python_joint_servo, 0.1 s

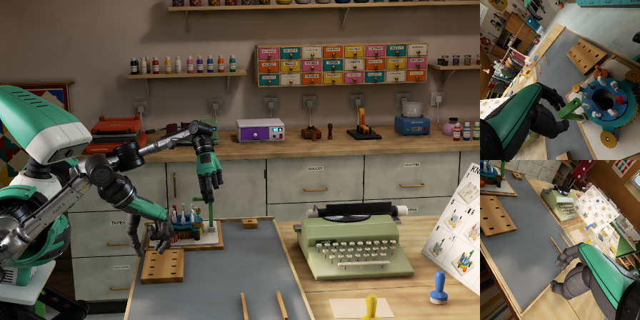R joints 133 96 -82 106 106 -91 -10, 417 -428 203, -1 0 -100, 90 43 -1, 30, tips 15 24 124, 24 69 125, 6 69 125, -10 40 66, -22 39 60. L joints 107 48 -72 87 114 -81 -51, 560 141 144, 16 0 -99, 0 100 0, 26, tips 15 -26 124, 24 -67 126, 6 -67 126, -10 -40 59, -22 -41 54. Torso joints 166. Base. Camera 527 -1713 701, 7 97 -23, 100 -8 -2
right.servo_j([2.318, 1.679, -1.432, 1.854, 1.851, -1.587, -0.173])
right.gripper.move(0.030)
right.move_thumb(0.015, 0.024, 0.124)
right.move_index(0.024, 0.069, 0.125)
right.move_middle(0.006, 0.069, 0.125)
right.move_ring(-0.010, 0.040, 0.066)
right.move_little(-0.022, 0.039, 0.060)
left.servo_j([1.864, 0.832, -1.250, 1.515, 1.993, -1.409, -0.890])
left.gripper.move(0.026)
left.move_thumb(0.015, -0.026, 0.124)
left.move_index(0.024, -0.067, 0.126)
left.move_middle(0.006, -0.067, 0.126)
left.move_ring(-0.010, -0.040, 0.059)
left.move_little(-0.022, -0.041, 0.054)
torso.move(0.166)
base.move(0.000, 0.000, 0.000)

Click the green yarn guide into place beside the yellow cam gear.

right.gripper.move(0.029)
right.move_thumb(0.014, 0.025, 0.124)
right.move_little(-0.021, 0.039, 0.060)
left.servo_j([1.866, 0.829, -1.249, 1.511, 1.993, -1.413, -0.890])
left.move_ring(-0.010, -0.040, 0.062)
left.move_little(-0.021, -0.039, 0.058)
